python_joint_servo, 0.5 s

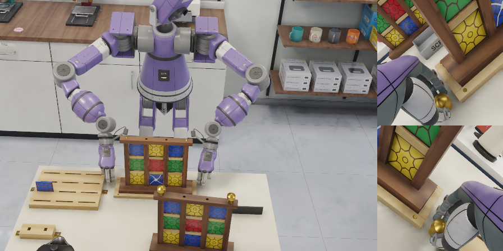R joints 85 51 -100 100 30 -47 72, 514 -196 27, 0 0 -100, 100 9 0, 20, tips 15 30 124, 24 65 125, 6 65 125, -10 43 56. L joints 99 48 -120 99 30 -38 81, 513 191 27, 0 0 -100, -99 17 0, 20, tips 15 -29 124, 24 -65 125, 6 -64 125, -10 -43 56. Torso joints 491. Base. Camera 2001 85 1367, -81 2 -58, -1 100 5
right.servo_j([1.478, 0.885, -1.747, 1.740, 0.531, -0.817, 1.255])
right.gripper.move(0.020)
right.move_thumb(0.015, 0.030, 0.124)
right.move_index(0.024, 0.065, 0.125)
right.move_middle(0.006, 0.065, 0.125)
right.move_ring(-0.010, 0.043, 0.056)
left.servo_j([1.728, 0.829, -2.094, 1.735, 0.524, -0.672, 1.411])
left.gripper.move(0.020)
left.move_thumb(0.015, -0.029, 0.124)
left.move_index(0.024, -0.065, 0.125)
left.move_middle(0.006, -0.064, 0.125)
left.move_ring(-0.010, -0.043, 0.056)
torso.move(0.491)
base.move(0.000, 0.000, 0.000)

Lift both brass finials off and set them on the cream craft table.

right.servo_j([1.469, 0.882, -1.742, 1.738, 0.522, -0.825, 1.269])
right.gripper.move(0.005)
right.move_thumb(0.015, 0.040, 0.121)
right.move_index(0.023, 0.060, 0.124)
right.move_middle(0.006, 0.058, 0.123)
left.servo_j([1.719, 0.827, -2.088, 1.731, 0.516, -0.675, 1.419])
left.gripper.move(0.005)
left.move_thumb(0.016, -0.040, 0.121)
left.move_index(0.023, -0.059, 0.123)
left.move_middle(0.006, -0.059, 0.123)
